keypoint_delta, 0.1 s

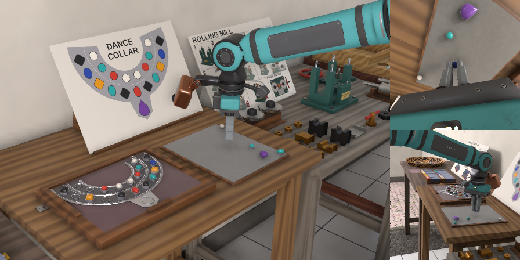R 96 586 1214, 0 100 0, -12 0 -99, 11. Camera 1450, 0 43 90, 100 -1 0

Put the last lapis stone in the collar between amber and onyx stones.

R471484478500499488500499511
